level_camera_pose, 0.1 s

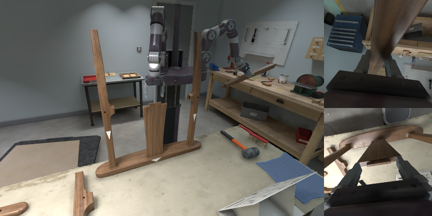R -38 377 955, 0 100 -3, 91 1 40, 94. L 793 362 1491, 75 63 18, -23 1 97, 40. Base. Camera 1588, 1 43 90, 100 -3 0
R491594489500600497591501540094 L698591623575563518477501597040 B500500500

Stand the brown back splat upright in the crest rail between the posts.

R487589496501600497592500539094 L698590623576563518477501597030
